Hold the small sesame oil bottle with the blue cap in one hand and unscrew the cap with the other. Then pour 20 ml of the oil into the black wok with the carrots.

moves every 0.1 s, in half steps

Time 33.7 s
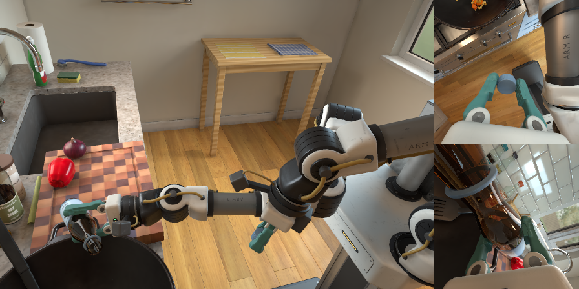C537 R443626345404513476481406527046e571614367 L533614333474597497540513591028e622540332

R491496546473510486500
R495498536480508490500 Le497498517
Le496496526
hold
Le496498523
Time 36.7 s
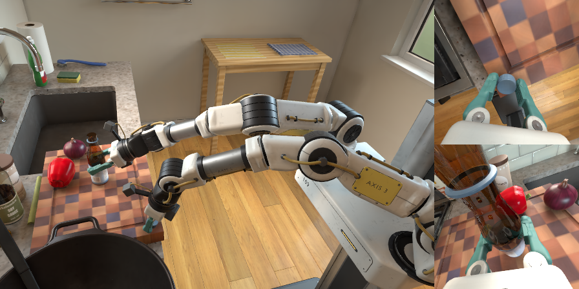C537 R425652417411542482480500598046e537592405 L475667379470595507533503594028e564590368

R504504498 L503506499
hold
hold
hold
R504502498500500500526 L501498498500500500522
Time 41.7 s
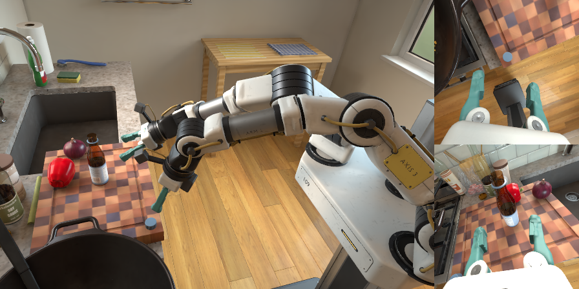C537 R447638421413547483480500598072e551570399 L484637377470595507533503594072e576567367

done
